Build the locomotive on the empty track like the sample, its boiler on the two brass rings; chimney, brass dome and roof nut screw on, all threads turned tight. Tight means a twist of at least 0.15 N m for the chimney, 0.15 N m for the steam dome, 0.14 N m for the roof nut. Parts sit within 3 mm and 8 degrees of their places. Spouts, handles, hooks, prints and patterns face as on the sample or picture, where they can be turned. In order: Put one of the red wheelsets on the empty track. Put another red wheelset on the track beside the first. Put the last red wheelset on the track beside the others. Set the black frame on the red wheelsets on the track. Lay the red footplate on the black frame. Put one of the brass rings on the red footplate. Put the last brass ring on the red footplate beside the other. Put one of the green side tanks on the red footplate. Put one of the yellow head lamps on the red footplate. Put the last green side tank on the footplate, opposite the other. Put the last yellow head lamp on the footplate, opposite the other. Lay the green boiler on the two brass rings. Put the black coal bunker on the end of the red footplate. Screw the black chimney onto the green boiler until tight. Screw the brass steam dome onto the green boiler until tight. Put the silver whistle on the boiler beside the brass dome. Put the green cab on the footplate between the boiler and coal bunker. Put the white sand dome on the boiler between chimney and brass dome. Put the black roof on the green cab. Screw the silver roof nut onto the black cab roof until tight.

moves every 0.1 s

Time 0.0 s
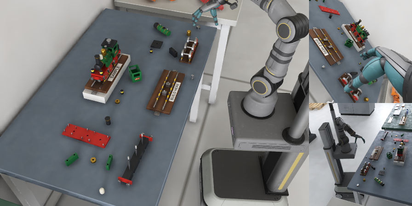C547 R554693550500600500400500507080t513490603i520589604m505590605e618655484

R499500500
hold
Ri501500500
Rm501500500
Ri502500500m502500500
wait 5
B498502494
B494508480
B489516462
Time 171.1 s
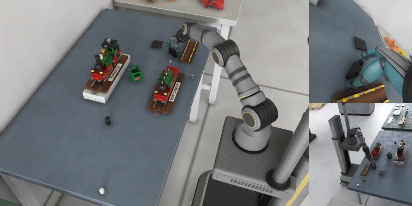C547 R522755582500600500446500584064t513501605i520578606m506578605e566688491

hold
R500500500
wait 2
R500500500t500504500i500496500m500495500
R500501500
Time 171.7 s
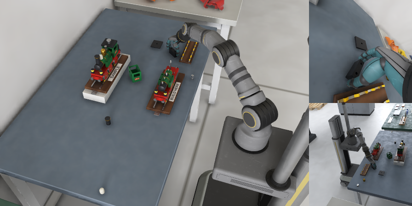C547 R522755582500600500446500584062t513502605i520577606m506577606e566688491

Rt500504500m500495500
Rt500504500i500497500m500495500
Rt500504500i500497500m500495500
Rt500504500i500496500m500495500
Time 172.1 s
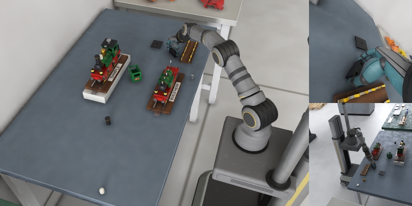C547 R522756582500600500446500584053t513506605i520572606m506571606e566688491

Rt500499500i500496500m500500499
Ri500496500m500501500
Rt500503500i501500500m500498500
Rt500512499i500498499m500494499
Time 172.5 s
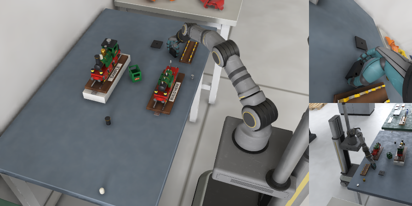C547 R522756582500600500446500584052t513506605i520570606m506570605e566688491

Rt501519498i500495499m500491498
R500498500t501519498i499492499m500491498
R499489497t501519498i499490500m499488498
R499479493500499500500
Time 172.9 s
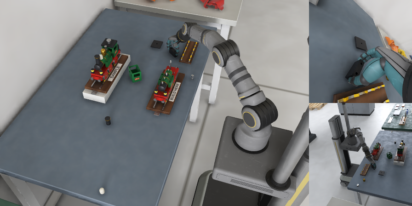C547 R522754582500600500446500584049t513508604i520570605m505569605e567688491

R498473478500493500500
R498471463500487500500m500489498
R497472451500481500500
R496474446500477500500
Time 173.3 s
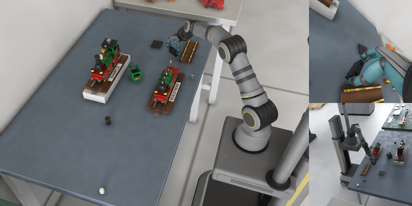C547 R522747573500600500437500578049t513508605i520569606m505569605e570678485

R496475445500475500500
R496475444500474500500
R496475444500474500500
R496475444500475499500
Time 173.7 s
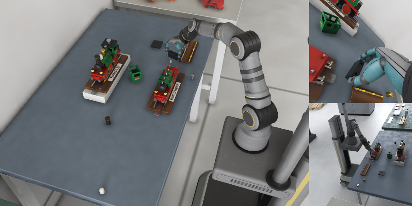C547 R520738553500600501417499555049t513508605i520569606m505569605e578667476

R496475444499475499500
R496477447499477499500
R497486457499483500500
R498496468499489500500
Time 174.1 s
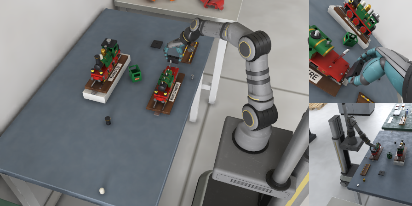C547 R519732538500600501406500535049t513508605i520569606m505569605e583661468

R499502481
hold
hold
R499500500500500500500
hold
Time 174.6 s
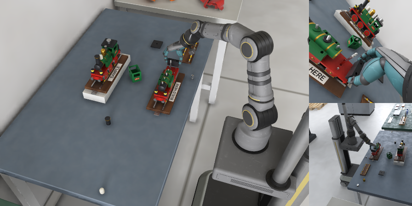C547 R519733534500600500405500532049t513508605i520569606m505569605e584660466

hold
R499500501499499500500
R498500501499498500500
R498502501
R498504501
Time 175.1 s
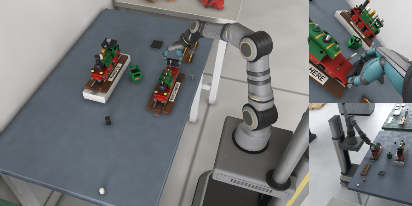C547 R519733534500600500405500531049t513508605i520569606m505569605e583661466

R499505500
R500505500
R500507500
R499509500
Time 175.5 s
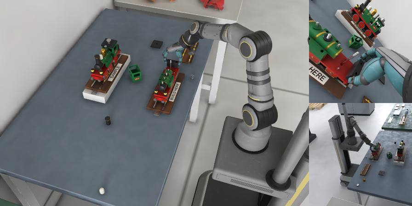C547 R519735534500600500405500531049t513508605i520569606m505569605e583661467

R499509500
R499508500
R500506500
hold
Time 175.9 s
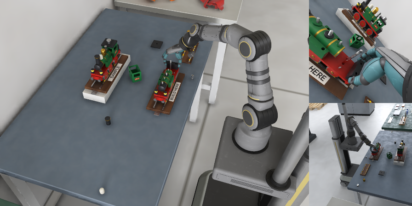C547 R518737535500600500405500531049t513508605i520569606m505569605e583661468

hold
hold
hold
Rt500510499i500496499m500495499
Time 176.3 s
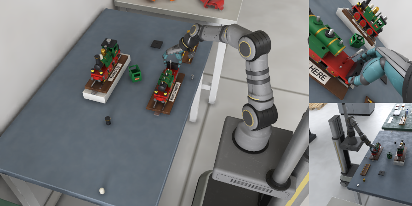C547 R519738535500600500405500531049t513508605i520569606m505569605e583662468

Rt500499500i500499500m500499500
R500499500i500501500m500501500
Rt500499500i500502500m500502500
Rt500499500i500503500m500503500
Rt500498500i500503500m500503500
Rt500496500i500504500m500505500
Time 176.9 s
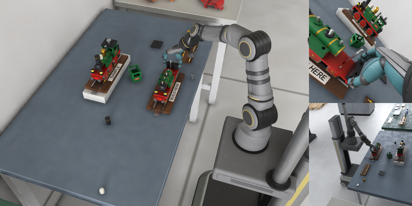C547 R519737534500600500405500531055t513505604i520572605m505572605e583661468

Rt500498500
hold
Ri500501500
R499494500
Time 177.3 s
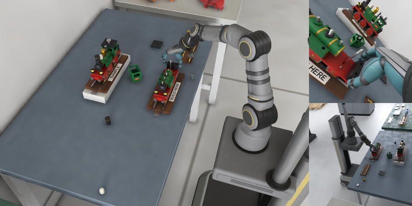C547 R519737534500600500405500531060t513503604i520575605m505576605e583661468

R499484500
R499471500
R499460499
R493455494
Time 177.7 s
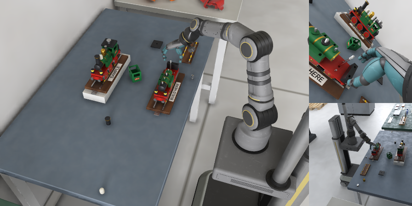C547 R518729534500600500405500531060t513503604i520576605m505576605e584660466

R485457485500499500500
R473468474500496500500
R463484464500492500500
R455499457500487500500
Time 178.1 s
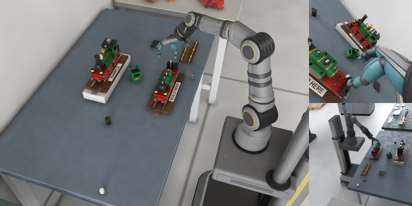C547 R510719526500600500403500526060t513503604i520576605m505576605e583659462

R451509453500484500500
R449513451500483500500
R449515450499482500500
R449514451499482500500
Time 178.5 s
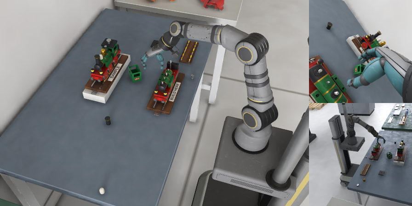C547 R494723511500600500400500507060t513503604i520576605m505576605e579660462

R449515451500482500500
R449515451500482501500
R449515450500482501500
R449514450500481501500
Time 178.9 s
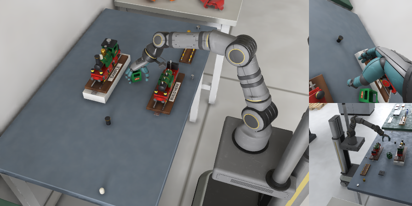C547 R478728495500600500401500488060t513503604i520576605m505576605e571664464

R449514450500482500500
R449515450500482500500
R449515451500482500500
R450516452500483501500
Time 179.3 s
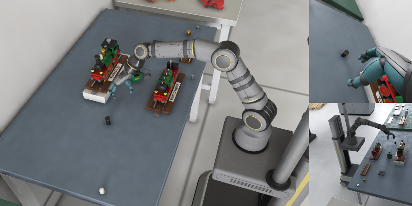C547 R462732480501600500405501468060t513503604i520576605m505576605e560671466

R452517453500484501500
R458522459500488501500
R468530468
R479534480
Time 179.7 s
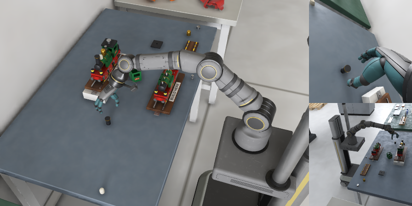C547 R449740467501600500410501456060t513503604i520576605m505576605e547682465

R489533489
R495525496
R499515499
hold
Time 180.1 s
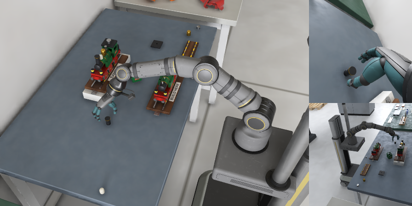C547 R447748465500600500410500456060t513503604i520576605m505576605e544686464

hold
hold
hold
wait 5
R501506501t500506500i500495500m500494500
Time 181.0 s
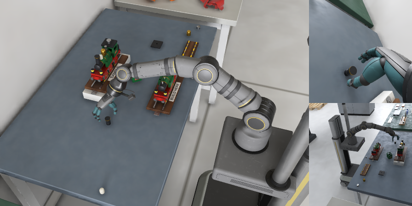C547 R447748465500600500410500456060t513503604i520575605m505576605e544686464

R501512500t500512500i500490500m500489500
R501518500t500512500i500489500m500488500
R501519500t500503500i500499500m500499500
R501518501t500508499i500497499m500497499
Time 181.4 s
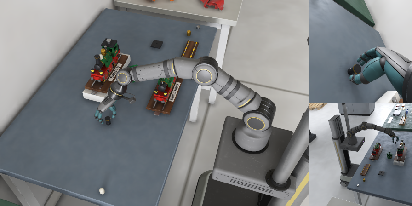C547 R447753465500600500410500456041t513513605i520567606m505567605e544687465

R501514501t500502500i500497500m500497500
R500509501t500503500m500496500
R500504500500499500500t501509499i500493500m500493499
Rt500501500i500499500m500499500
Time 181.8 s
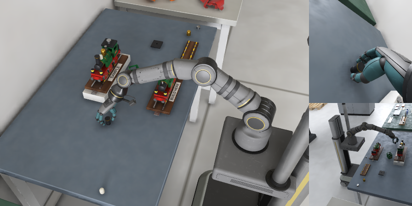C547 R447756465500600500410500456028t513520604i520561605m505561605e543688466

Rt500498500
hold
hold
R500500500t500504500i500495500m500495500
R500501500
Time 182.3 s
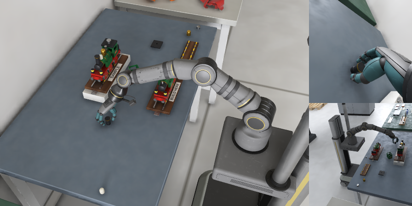C547 R447756465500600500411500455033t513516604i520562605m505562605e543688466

Ri500495500m500495500
Rt500504500i500495500m500495500
Ri500495500m500495500
Rt500503500i500495500m500495500
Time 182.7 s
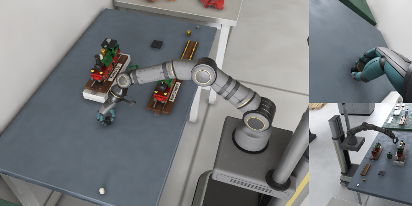C547 R447757465500600500411500455020t513522604i520555606m505554605e543689466

Rt500504500i500494500m500495500
Ri500494500m500495500
Rt499499500i500494500m500500499
Rt500504499i500498499m500498499
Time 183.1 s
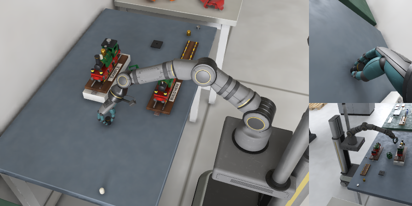C547 R447757465500600500411500455015t513523605i520549606m505551606e543689466

Rt501510497i499497498m500496498
R501498501t501512497
R502490500t501509498
R505480498t501509498
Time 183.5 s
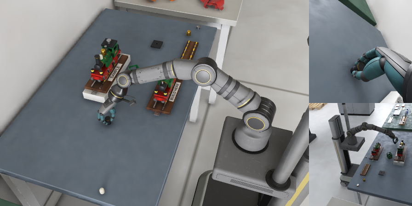C547 R447756465500600500411500455012t513525604i520550605m505550605e543688466

R514472490500495500500i499496499m500495498
R525468483500488500500
R533467478500482500500
R537468476500478500500t501510497i499495498
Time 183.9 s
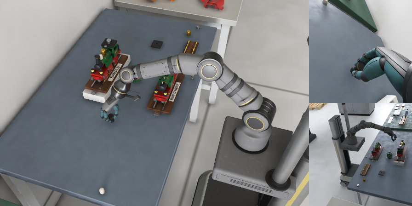C547 R453747461500600500415500447012t513525604i520550605m506550605e549681465

R537469475500477500500t501511497m499494497
R538469474500476500500t501512496i499494498
R538469474500476499500
R538469475500475499500
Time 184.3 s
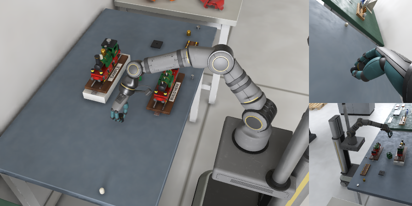C547 R465737453499600501431500428012t513525604i520550605m505550605e557673465

R538470475499475499500
R538470474499475500500
R537470475499476500500
R535471476500477500500
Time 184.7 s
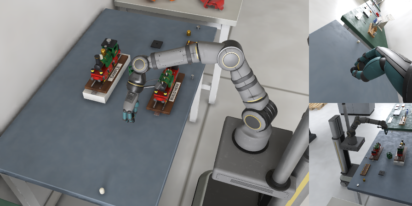C547 R477728445499600500453500412012t513526604i520550605m505550605e563667463

R531475479500482499500
R524480484500488499500
R516487490
hold
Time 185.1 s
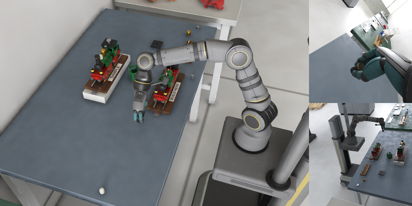C547 R485721439500600500467500405012t513526604i520550605m505550605e568663460

R503498499
hold
hold
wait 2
B500497500
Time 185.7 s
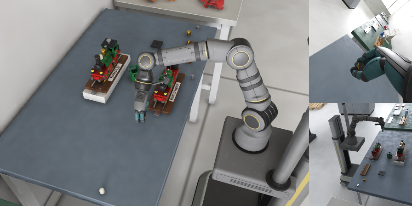C547 R486721438500600500468500405012t513526604i520550605m505550605e569663460

B500488500
B500475500
B500462500
B500451500
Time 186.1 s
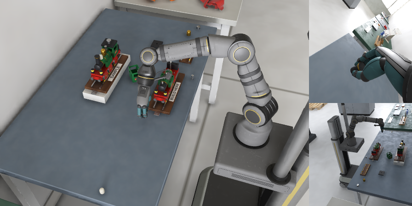C547 R489721447500600500468500405012t513526604i520550605m505550605e572663468

B500442500
B500437500
B499435500
B499437500
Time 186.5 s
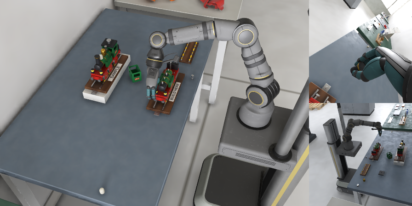C547 R497721471500600500468500405012t513526604i520550605m505550605e580663493

B500441500
B500448500
Rt500511497m500494497 B500457500
B500469500
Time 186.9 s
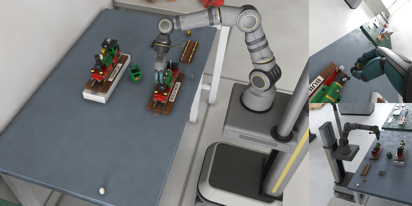C547 R505721493500600500468500405012t513525604i520550605m505550605e587663514

B500482500
hold
hold
hold
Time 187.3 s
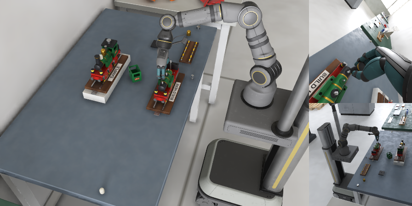C547 R506721497500600500468500405012t513525604i520549605m505550604e589663518

hold
R500499501
hold
hold
R500502501499500500500
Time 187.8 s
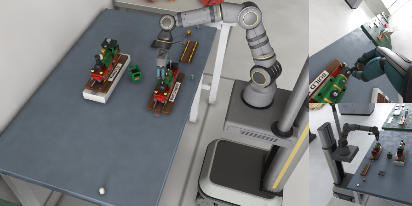C547 R506721496500600500468500405012t513525604i520549605m505550604e589663518

R500505501498500501500
R500508501497500501500
R501508500497500502500
R501508500
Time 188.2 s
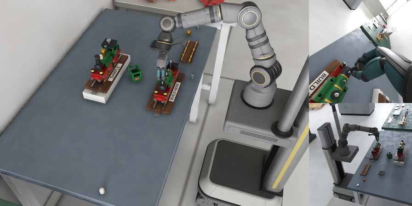C547 R506723496499600498468498405012t513525604i520549605m505550604e589663519

R500507500
R500506501
R500505501
R500506501
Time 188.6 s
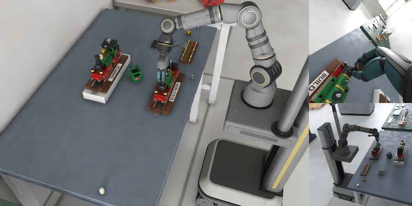C547 R506725496498600497468496405012t513525604i520549605m505550604e589663519

R500506501
R500505500
hold
hold
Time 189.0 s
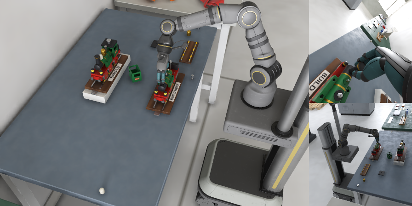C547 R506727496498600497468497405012t513525604i520549605m505550604e588664519

hold
R500500501500513500500
R500500501500528500500
R500500501500546500500
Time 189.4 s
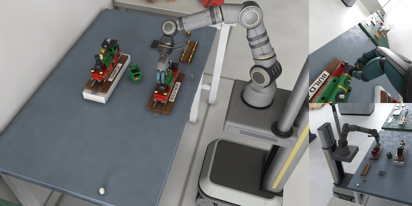C547 R506727496498600497458496409012t513525604i520549605m505550604e591662518

R500500501500558500500
R499500501500564500500
R500500502500565500500
R500500502500560501500
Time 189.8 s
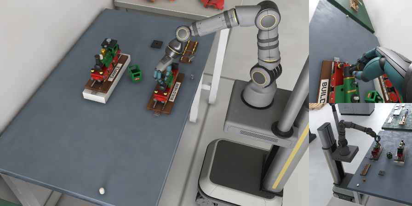C547 R506727496498600499412498453012t512525604i520548605m505550604e603656505

R500500502500554501500
R500500501500548501500
R500500501500546501500
R500500501500547501500
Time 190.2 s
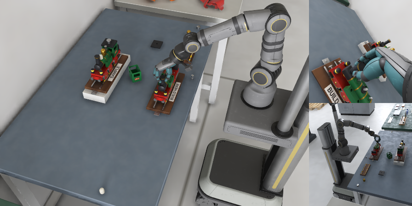C547 R506727496497600501400497508012t512526604i520549605m505551604e608655499

R499500502500549501500t503511497
R498500503501554501500
R498500503501561501500
R498499503501568501500
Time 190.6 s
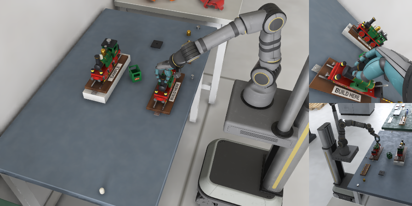C547 R506727496498600501420498560012t512525604i520549605m505551604e602656502

R499499503502572501500
R500500503502573500500
R501500502502573499500e432537498
R502500502501573499500
